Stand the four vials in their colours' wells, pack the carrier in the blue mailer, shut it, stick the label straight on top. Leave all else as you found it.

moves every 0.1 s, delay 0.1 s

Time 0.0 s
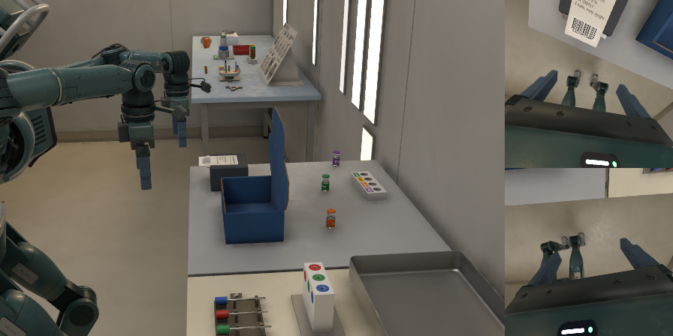C522 R441619530499600500524500403110e393560473 L449631629500600500525500403110e397585684

hold
R500498500 L500498500
R500492500e500492500 L500492500e500492500
R500484500e500484500 L500484500e500484500
R500477500e500478500 L500477500e500478500
R500473500e499477501 L500473500e500476499
R500475500e499478501 L500475500e500477499
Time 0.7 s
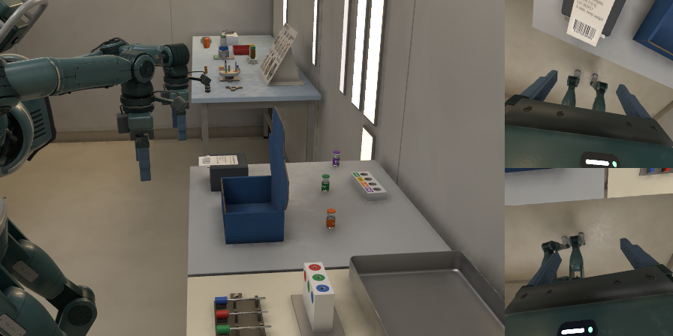C522 R441613530499600500524500403110e392554473 L449625629500600500525500403110e397580684

R500479500e500479500 L500478500e500479500
R500480500e500479500 L500480500e500479500
R500481500e500480500 L500481500e500480500
R500481500e500481500 L500481500e500481500
R500481500e500481500 L500481500e500481500
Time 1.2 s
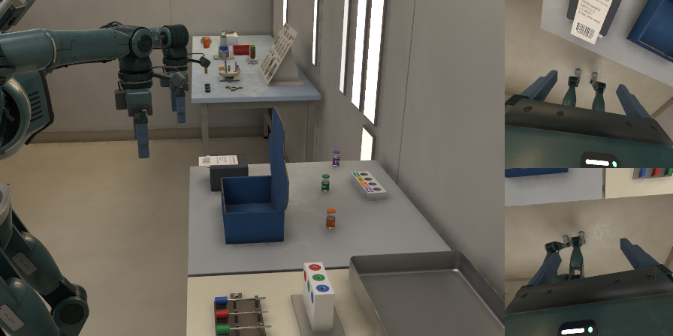C522 R441601530499600500524500403110e392543473 L449613629500600500525500403110e397568683

R500481500e500481500 L500482500e500481500
R500483500e501481500 L500483500e500482500
R500487500e502482499 L500487500e500484501
hold
R500499500 L500499500
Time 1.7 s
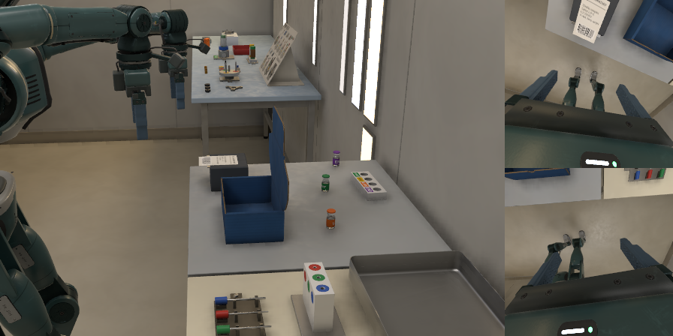C522 R441592530499600500524500403110e392533473 L449604629500600500525500403110e397559683

hold
hold
hold
L502500498494492500460
L505501496487484501460
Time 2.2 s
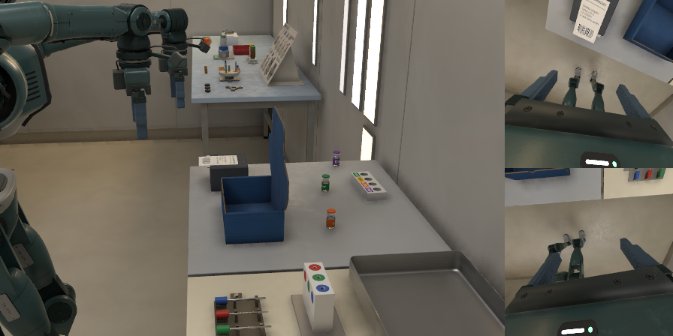C522 R441591530499600500524500403110e393532473 L449603629500600500525500403110e397558684

L508502496480476502460
L509501495477471503460
L510500494475469505460
L511499494475469506467
L512499496475469508500
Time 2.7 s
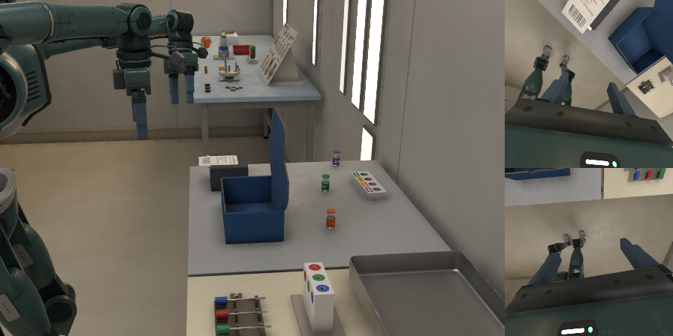C522 R441591530499600500524500403110e393532473 L452604627502594467563473427068e393566691

L511498497475470510500
L512497497475470512500
L513497498475470513500
L514497500475471514500e486514512
L514497501476472515500e487514510
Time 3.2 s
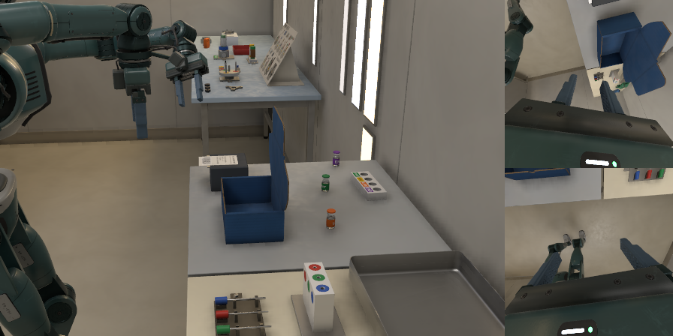C522 R441591530499600500524500403110e393532473 L459603625514572433594469488044e386577698

L514497503476472516500e485516510
L514498504475473517500e485517509
L515498505474474518500
L516498506474475518500
L516499508475475518500
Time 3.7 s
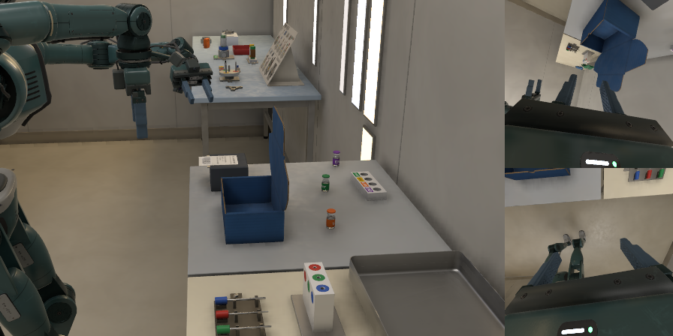C522 R441591530499600500524500403110e393532473 L467601627535545418590507542044e379584703

L516501510474476519500
L516502510474477520500
L517503512473477520500
L517503513473477520500
L516505514473478520500
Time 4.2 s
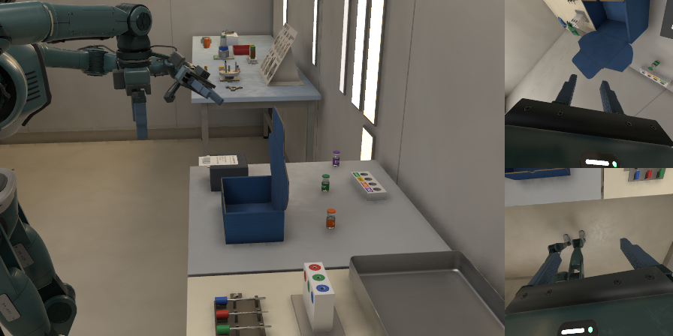C522 R441591530499600500524500403110e393532473 L475602632558524422555559559044e375590705

L516506515473478520500
L516508516473478520500
L515509517472478520500
L514511518472478520500
L514513518472478519500
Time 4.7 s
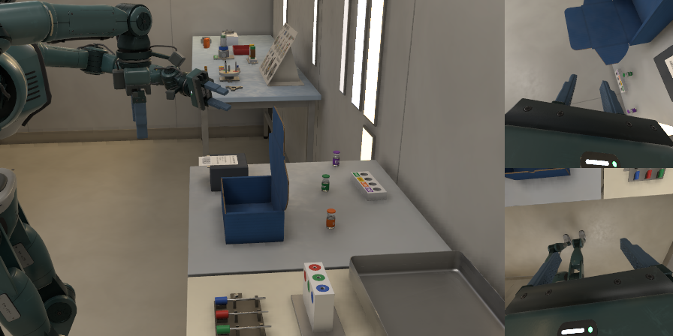C522 R441591530499600500524500403110e393532473 L484606639579516441505595532044e374588706

L514514519472478519500
L513517519472477519500
L512518520472476518500
L510520519472476518500
L509521520473476517500
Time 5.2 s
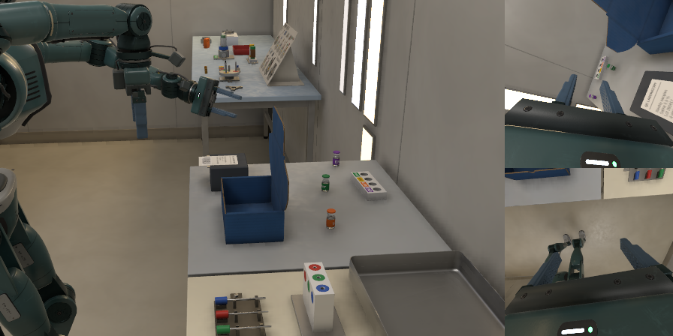C522 R441591530499600500524500403110e393532473 L491613649592522467469592476044e378581705

L508521519474475517500
L506524519474474517500
L505524517474473516500
L503526517475471515500
L502525516476471515500
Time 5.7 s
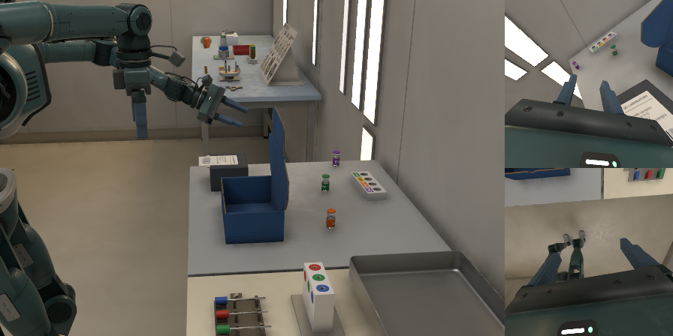C522 R441591530499600500524500403110e393532473 L495625659591542495470557423044e384580700

L501526516477470515500
L499525515478469514500
L497525513480468514500
L497524512482467513500
L496523510483467513500
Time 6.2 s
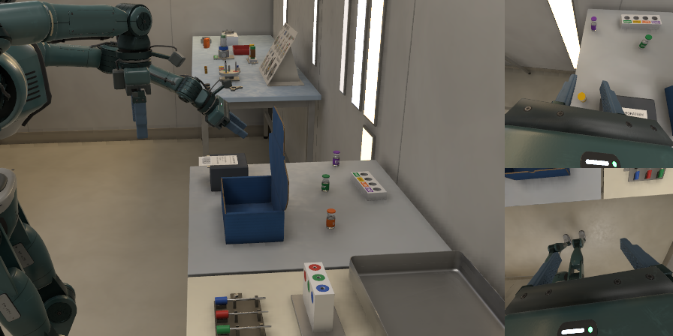C522 R441591530499600500524500403110e393532473 L495639667571567519511516402044e391585692

L496518508486472511500e516503476
L496513506490478508500
L497510505493481506500
L497510503494483506500
L498505502497489504500
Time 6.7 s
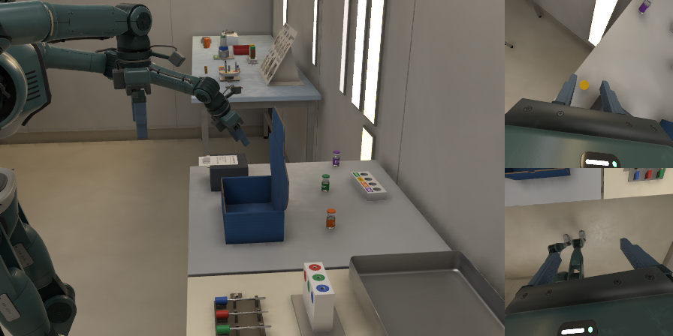C522 R441591530499600500524500403110e393532473 L493648671545584529554500416044e398587680

hold
hold
hold
hold
hold
L501509501500500500490
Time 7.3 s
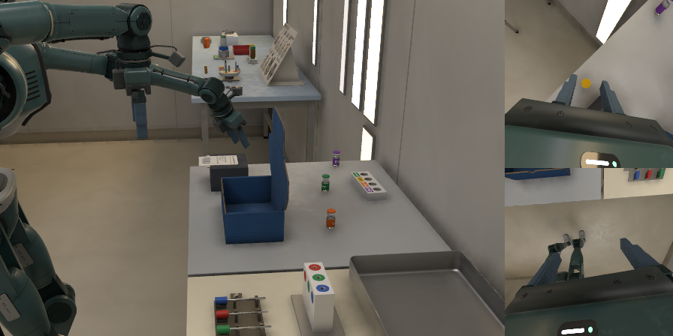C522 R441591530499600500524500403110e393532473 L492649672539587531562500422044e400588676

L501518502
L501525501
L501525501
L500522501
L500517501
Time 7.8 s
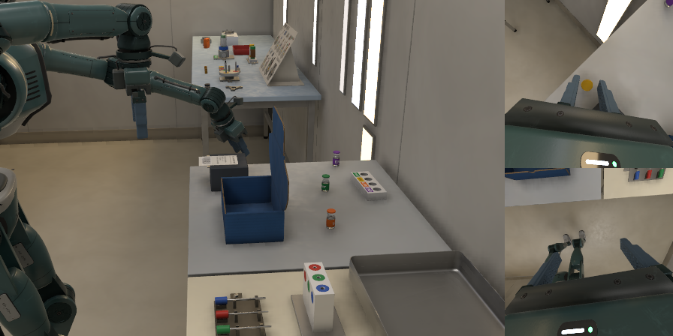C522 R441591530499600500524500403110e393532473 L493658672539587531562500422034e401592673

L500509500
hold
L500500500
L500500501500500500481
hold
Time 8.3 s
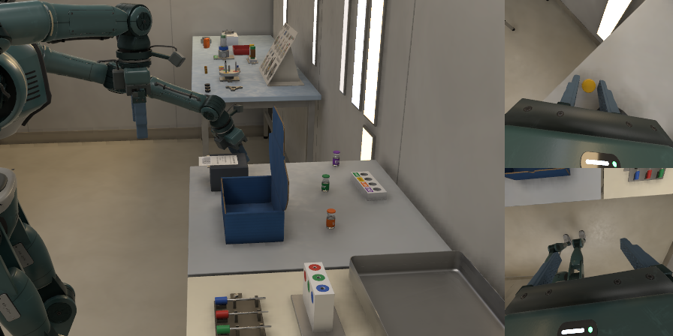C522 R441591530499600500524500403110e393532473 L493663672539587531562500422034e401595671

L500500500
hold
hold
L500500500500500500493
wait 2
L497489503500501500500
L492480509500503500500
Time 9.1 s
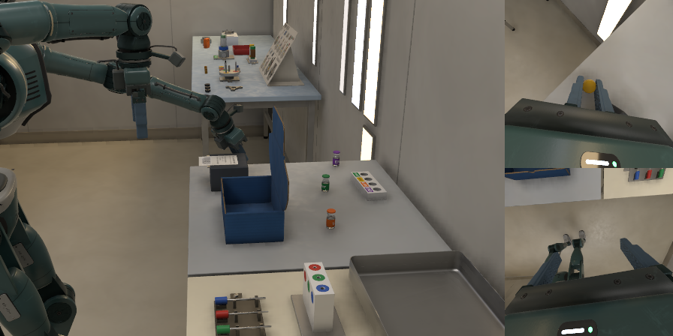C522 R441591530499600500524500403110e393532473 L493663673539587531562500422021e401595671

L481479522500506500500e479486545
L470487533500510500500e468488555
L464490540499511500500e460490556
L462491540499511501500e457491549
L463490540500512501500e456491542
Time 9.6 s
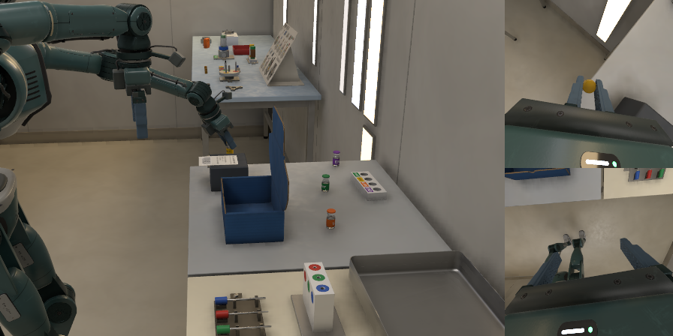C522 R441591530499600500524500403110e393532473 L482654685543586526552500414021e388589693

L463490540500512501500e454489537
L464490539500511500500
L464490540500511500500
L464490540500512500500
L464490539499512500500
